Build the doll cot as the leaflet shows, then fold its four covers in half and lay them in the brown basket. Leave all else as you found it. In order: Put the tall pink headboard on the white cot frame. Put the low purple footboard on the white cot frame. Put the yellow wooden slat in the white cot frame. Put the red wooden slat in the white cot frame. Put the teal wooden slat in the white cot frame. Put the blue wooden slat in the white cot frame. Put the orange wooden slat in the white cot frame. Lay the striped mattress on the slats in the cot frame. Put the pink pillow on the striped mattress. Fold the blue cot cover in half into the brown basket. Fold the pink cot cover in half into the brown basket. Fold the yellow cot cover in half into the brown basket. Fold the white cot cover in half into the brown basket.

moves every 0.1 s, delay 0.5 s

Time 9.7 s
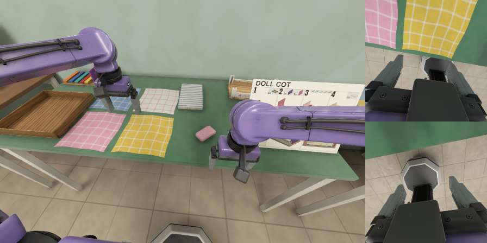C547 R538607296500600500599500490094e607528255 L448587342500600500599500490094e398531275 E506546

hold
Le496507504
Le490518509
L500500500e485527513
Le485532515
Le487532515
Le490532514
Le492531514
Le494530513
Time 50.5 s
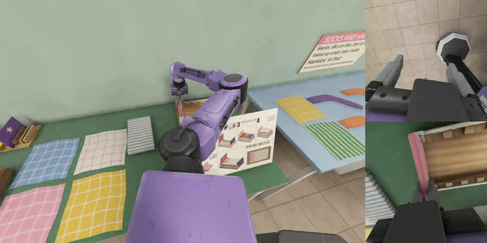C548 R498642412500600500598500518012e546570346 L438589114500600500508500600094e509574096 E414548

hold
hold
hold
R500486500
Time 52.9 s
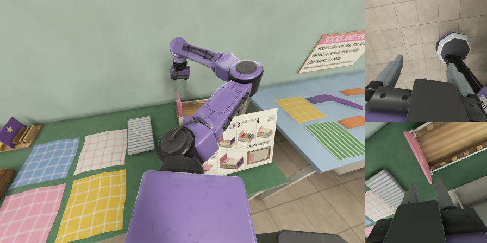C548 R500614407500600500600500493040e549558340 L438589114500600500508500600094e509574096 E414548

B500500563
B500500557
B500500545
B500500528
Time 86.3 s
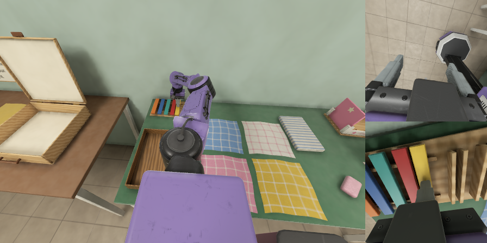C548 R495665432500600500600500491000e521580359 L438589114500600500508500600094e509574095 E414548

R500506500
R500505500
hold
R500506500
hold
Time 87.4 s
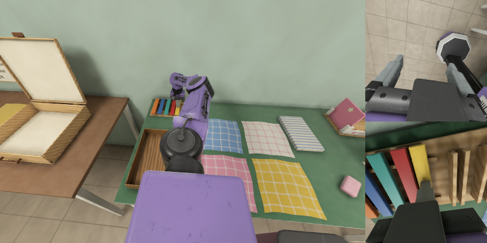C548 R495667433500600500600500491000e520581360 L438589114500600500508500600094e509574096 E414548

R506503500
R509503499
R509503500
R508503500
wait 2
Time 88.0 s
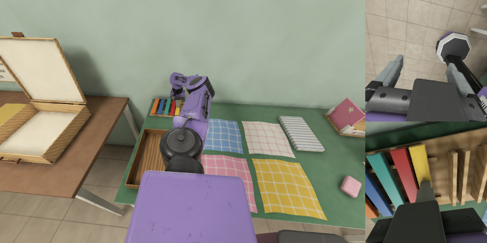C548 R495667433500600500600500491000e521581359 L438589114500600500508500600094e509574096 E414548

hold
hold
R502500500
R501498500
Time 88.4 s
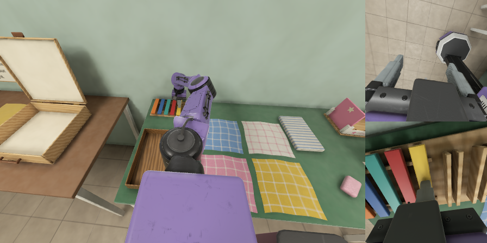C548 R497667433500600500600500491000e522580359 L438589114500600500508500600094e509574096 E414548

R500496500
R499495500
R499495500
hold
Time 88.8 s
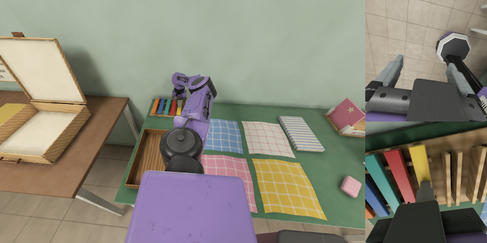C548 R498667432500600500600500491000e522580359 L438589114500600500508500600094e509574096 E414548

hold
hold
hold
hold
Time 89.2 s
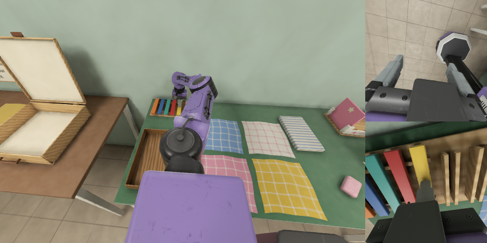C548 R498666432500600500600500491000e523580358 L438589114500600500508500600094e509574095 E414548

R499500495500500500534
R498500490
R498500486
R498500486
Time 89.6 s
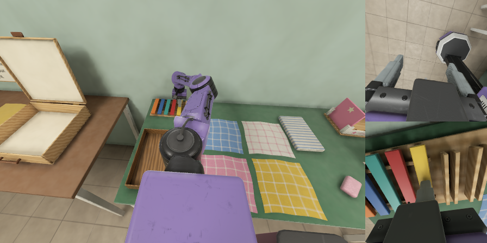C548 R498665432500600500600500491000e523580358 L438589114500600500508500600094e509574095 E414548

R498500490
hold
hold
hold
R500502500
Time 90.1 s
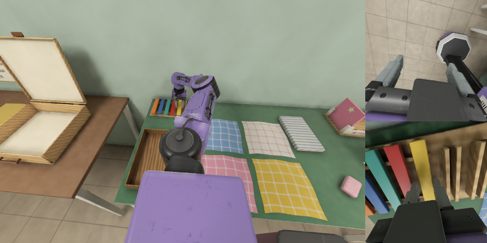C548 R497665430500600500600500491034e526579357 L438589114500600500508500600094e509574096 E414548

R501504500
R501507500
R501509500
R500510500
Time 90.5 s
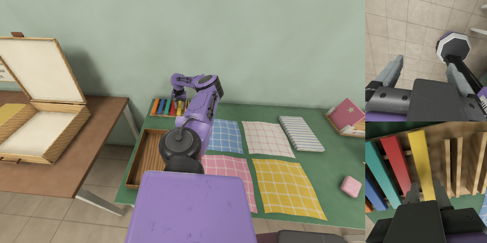C548 R497665427500600500600500491034e528578357 L438589114500600500508500600094e509574096 E414548

R500509500
R500506500
hold
hold
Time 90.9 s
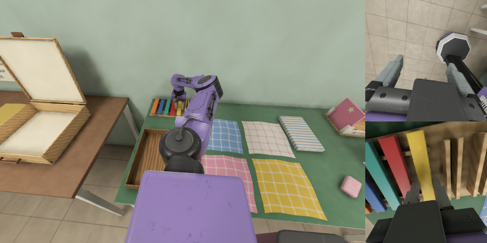C548 R497667427500600500600500491034e528578357 L438589114500600500508500600094e509574096 E414548

hold
R500500500500500500495
hold
R500500500500500500495
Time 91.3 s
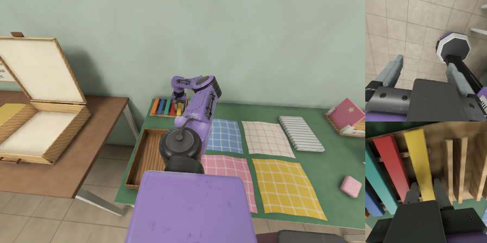C548 R497670427500600500600500491034e526579357 L438589114500600500508500600094e509574096 E414548

hold
R500500500500500500495
hold
R500500500500500500495
hold
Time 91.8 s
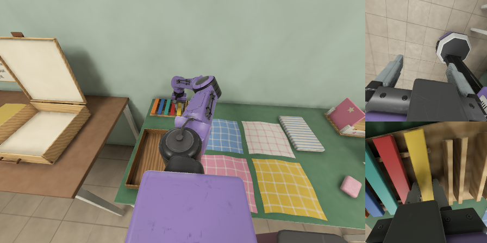C548 R497670427500600500600500491029e526579357 L438589114500600500508500600094e509574096 E414548

hold
R500489500
R500478500
R500470500e513494494
R500467498
R501464491
R502461484
R502458479
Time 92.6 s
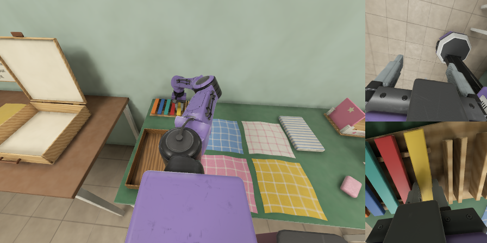C548 R497669427500600500600500491027e527579357 L438589114500600500508500600094e509574096 E414548

R503456477500499500500
R503456476
R502456476e522484483
R502457476
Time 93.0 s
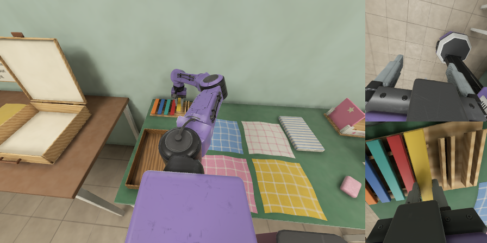C548 R497657426500600500600500491027e532576355 L438589114500600500508500600094e509574095 E414548

R502457476
R502457476
R502459477499499500500
R501472483
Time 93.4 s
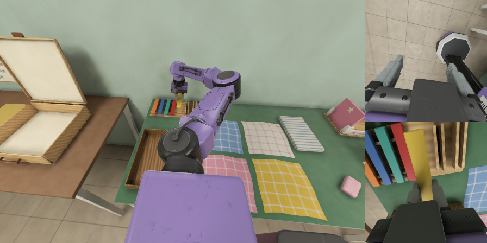C548 R498644419500600501600500492027e541570349 L438589114500600500508500600094e509574096 E414548

R501486491
hold
hold
hold
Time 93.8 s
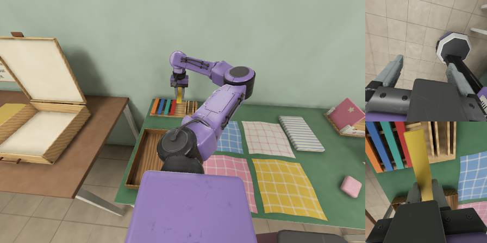C548 R499627410500600501600500492027e548563343 L438589114500600500508500600094e509574096 E414548

hold
B499500500
B495500500
B489500500
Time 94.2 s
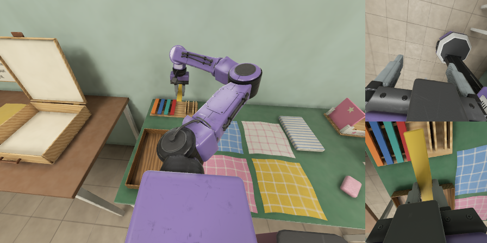C548 R499621407500600500600500493027e550560340 L438589114500600500508500600094e509574096 E414548

B483500499
B477500499
R502499500 B472500499
B466500498
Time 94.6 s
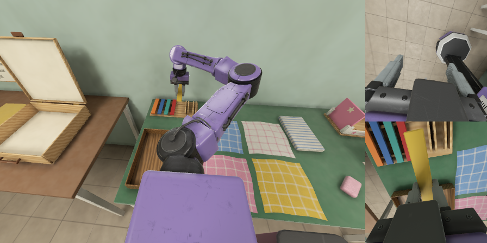C548 R499621407500600500600500493027e550560340 L438589114500600500508500600094e509574096 E414548

B461500498
B456500498
B452500498
B447500497
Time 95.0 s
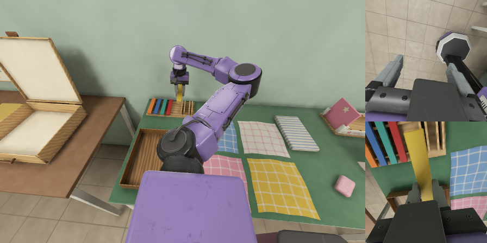C548 R499622407500600500600500493027e549560340 L438589114500600500508500600094e508574096 E414548

B443500497
B440500497
B436500497
B433500497
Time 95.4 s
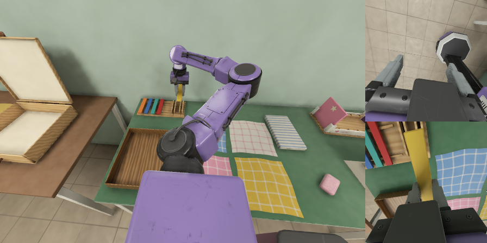C548 R499621407500600500600500493027e548560341 L438589114500600500508500600094e507574096 E414548

B431500497
B429500497
B427500497
B425500497
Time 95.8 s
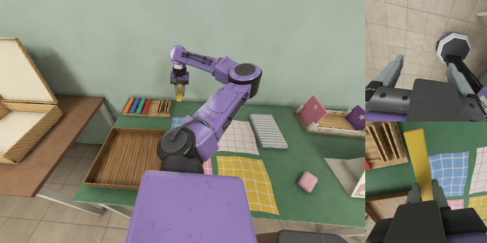C548 R499621407500600500600500493027e547560341 L438589114500600500508500600094e506574096 E414548

B425500496
B425500496
B425500497
B425500497
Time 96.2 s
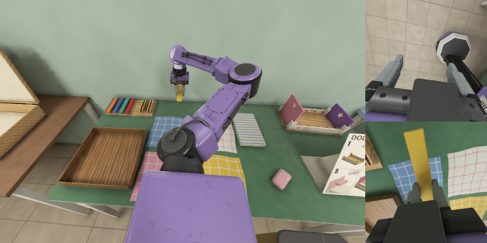C548 R499621407500600500600500493027e546560341 L438589114500600500508500600094e506574096 E414548

B426501497
B428501496
B431500498
B433500499
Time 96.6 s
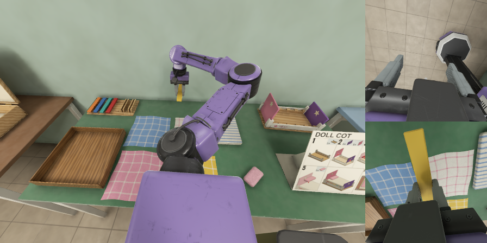C548 R499621407500600500600500493027e546560341 L438589114500600500508500600094e505574096 E414548

B436500498
B439500497
B443500498
B446500498
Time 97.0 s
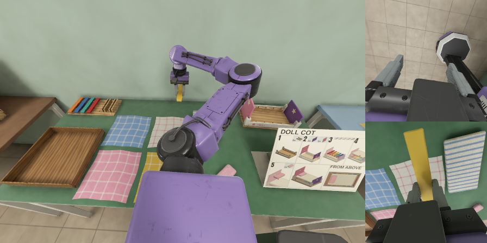C548 R499621407500600500600500493027e546560341 L438589114500600500508500600094e505574096 E414548

B451500498
B456500498
B461500498
B465500498
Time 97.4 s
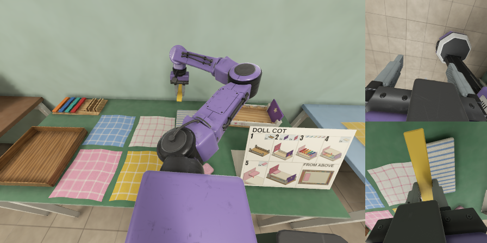C548 R499621407500600500600500493027e546560341 L438589114500600500508500600094e506574096 E414548

B471500498
B476500499
B482500500
B488500500
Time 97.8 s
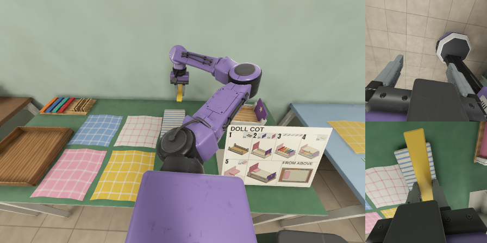C548 R499621407500600500600500493027e547560341 L438589114500600500508500600094e507574096 E414548

B494500500
B499500496
B501500484
B500500466
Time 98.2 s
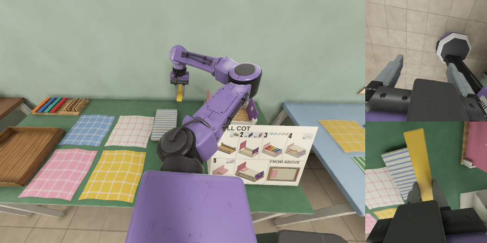C548 R499621407500600500600500493027e549560340 L438589114500600500508500600094e509574096 E414548

R501500500 L499500501 B500500450
R503500501 B500500439
R503500501 B500500433
R501500500 B500500431
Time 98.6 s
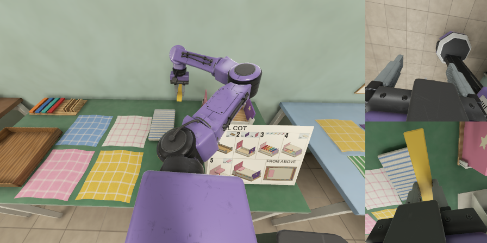C548 R499621407500600500600500493027e549560341 L438589114500600500508500600094e510574096 E414548

L499500500 B500500433
B500500439
B500500450
B500500465
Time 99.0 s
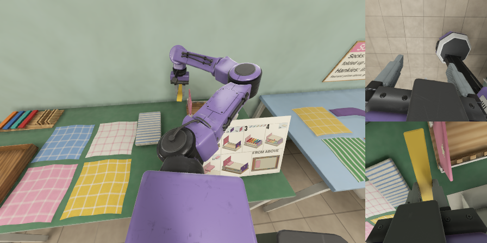C548 R499621407500600500600500493027e547560341 L437589114500600500508500600094e512574095 E414548

R498499500 L501500499 B500500482
hold
R498499499 L501500498
hold
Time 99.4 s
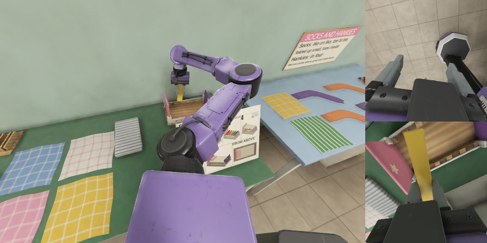C548 R500621407500600500600500493027e548560341 L437589114500600500508500600094e511574095 E414548

hold
hold
hold
R500502501500499500500
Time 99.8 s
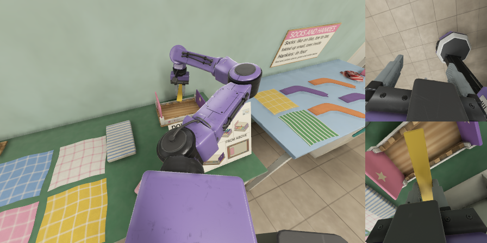C548 R499621407500600500600500493027e550559340 L438589114500600500508500600094e509574096 E414548

R501511508500493500500
R502523515500486500500
R503531521500482500500
R504535524500480500500
R504535524501479500500
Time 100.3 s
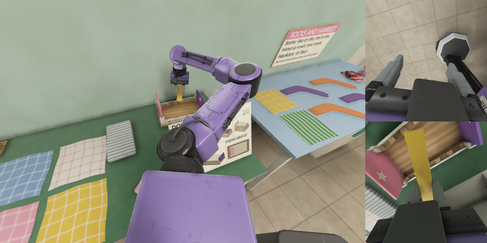C548 R499621407500600500600500493027e550559340 L438589114500600500508500600094e509574096 E414548

R504534522501480500500
R503535515501486500500e491520509
R501536508e494519506
R500538503
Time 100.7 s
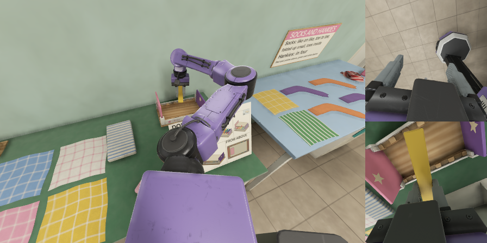C548 R500626410500600500600500503027e548564343 L438589114500600500508500600094e509574096 E414548

R500538501
R500538500
R500536500
R500525500
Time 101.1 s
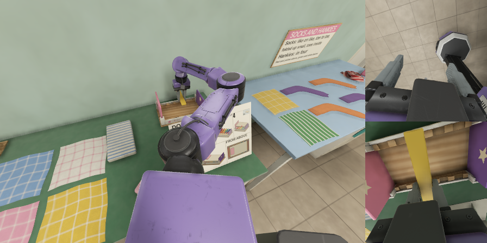C548 R501640418500600500596500528027e544571348 L438589114500600500508500600094e509574096 E414548

hold
hold
hold
hold
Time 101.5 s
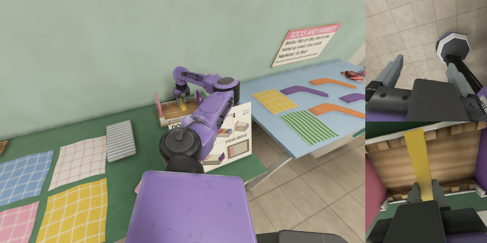C548 R501653419500600500595500530027e542576349 L438589114500600500508500600094e509574096 E414548

hold
R500504499
R500508499
R500510499
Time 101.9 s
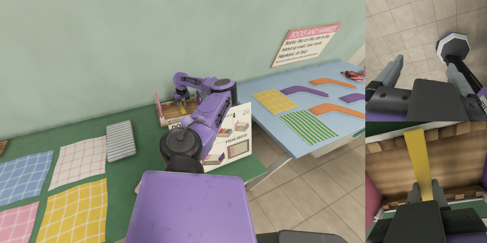C548 R501659419500600500596500530027e541578350 L438589114500600500508500600094e509574095 E414548

R500510500
R500509500
R500509500
R500507500
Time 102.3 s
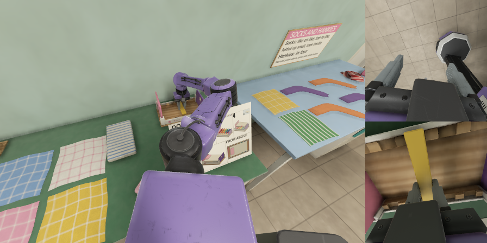C548 R501660419500600500596500530027e541578350 L438589114500600500508500600094e509574096 E414548

R500506500
R500505500
R500504500
hold
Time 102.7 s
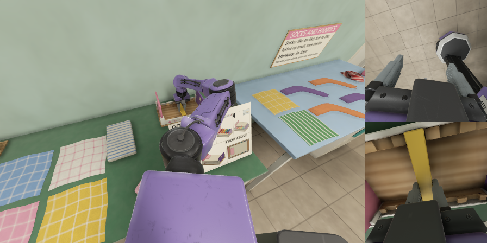C548 R501664419500600500595500530027e540579351 L438589114500600500508500600094e509574096 E414548

hold
R500503500500500500510
R500502500500500500508
hold
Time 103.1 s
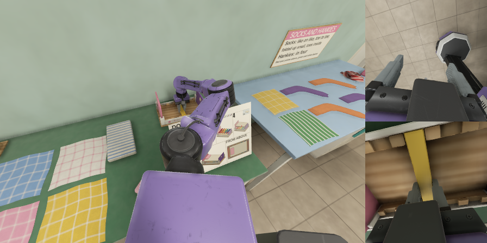C548 R501665419500600500596500530027e539579351 L438589114500600500508500600094e509574096 E414548

hold
hold
hold
R500499500
hold
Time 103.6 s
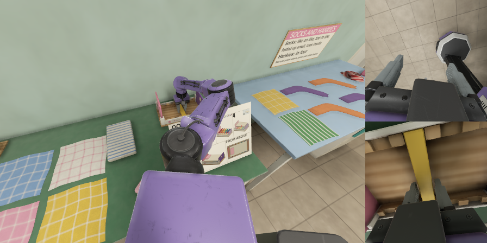C548 R501665419500600500596500530035e539579351 L438589114500600500508500600094e509574096 E414548

hold
hold
R500485500e505499497
R500470500
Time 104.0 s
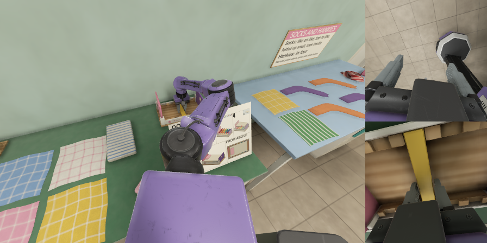C548 R501665419500600500596500530035e539579351 L438589114500600500508500600094e509574096 E414548

R500457500
R501453499
R500450500
R500450499500501500500
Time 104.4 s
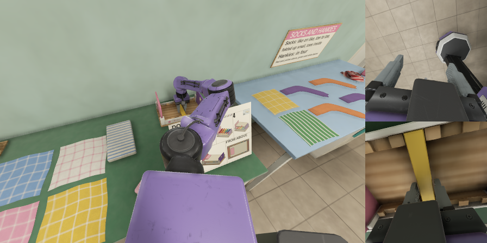C548 R501665419500600500596500530035e539579351 L438589114500600500508500600094e509574095 E414548

R500454493500507500500e509486493
R500459486500514500500
R500462480499518500500
R500463478499520500500
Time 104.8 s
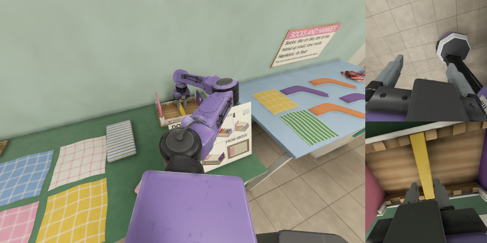C548 R501653419500600500596500530035e542576349 L438589114500600500508500600094e509574096 E414548

R500463478499521500500
R500465479499520500500
R500475485499514500500
hold
